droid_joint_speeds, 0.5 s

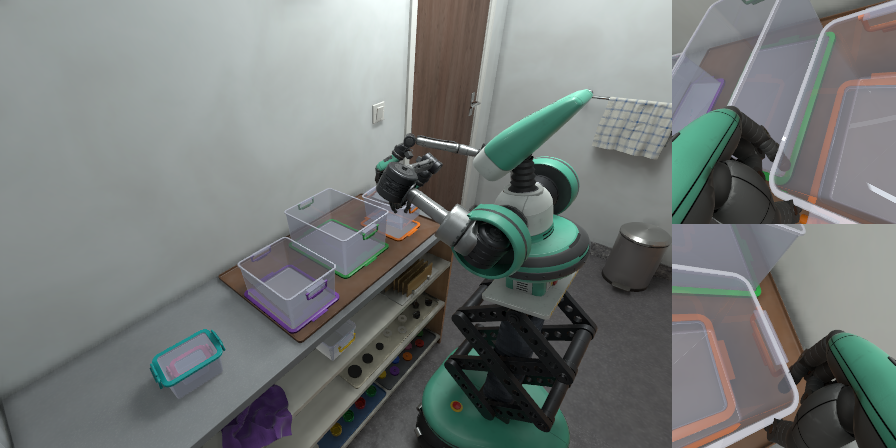R joints 97 37 -76 68 92 -63 -15, 672 -150 131, -1 0 -100, 72 70 0, 11, tips 15 30 123, 15 68 125, 7 44 67, -10 42 60, -21 41 54. L joints 123 9 -106 96 83 -99 128, 492 -16 129, -1 -1 -100, -71 -70 1, 13, tips 12 -27 123, 15 -65 124, 6 -44 63, -10 -41 57, -22 -41 51. Torso joints 195. Base. Camera -216 1022 866, 61 -59 -54, -72 -69 -6

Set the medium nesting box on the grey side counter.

[0.35, -0.12, 0.03, -0.21, 0.13, -0.31, 0.00, 1.00, 0.000, -0.002, 0.001, 0.001, 0.005, 0.001, 0.000, 0.001, -0.003, -0.002, 0.003, -0.003, 0.000, 0.002, -0.004, 0.29, 0.01, 0.19, -0.19, 0.23, -0.21, -0.28, 1.00, 0.000, 0.000, 0.000, 0.000, 0.000, 0.000, 0.000, 0.000, 0.000, 0.001, -0.003, -0.001, 0.000, 0.000, 0.000, -0.003, 0.000, 0.000, 0.000]
